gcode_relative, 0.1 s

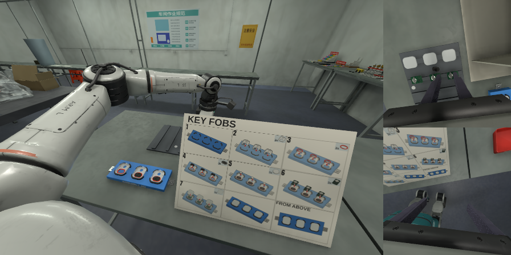R 300 -200 1072, 0 0 -100, 0 -100 0, 128. L 558 229 881, 0 0 -100, -96 -29 0, 40. Base. Camera 145 46 1263, 70 44 -57, 53 -85 0

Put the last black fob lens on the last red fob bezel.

T2 G91 G1 X0.2 Y-0.7 Z0.2 A0.2 B0.1 C-0.2 S39.6
